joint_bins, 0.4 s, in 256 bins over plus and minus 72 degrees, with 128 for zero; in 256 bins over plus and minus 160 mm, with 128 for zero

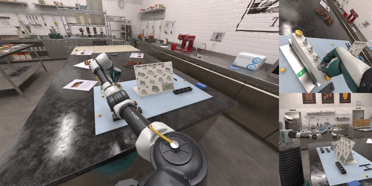R joints 73 25 41 -23 -92 53, 590 -574 188, 0 0 -100, 17 -99 0, 7, tips 14 33 124, 23 53 125, 6 56 126, -11 43 56, -22 42 51. Torso joints 346. Base. Head -58 34. Camera 58 -81 563, 41 -70 -58, -85 -53 3

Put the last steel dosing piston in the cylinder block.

127 128 129 128 128 128 0 129 128 127 128 128 128 128 128 128 128 128 128 128 128 128 128 128 128 128 128 128
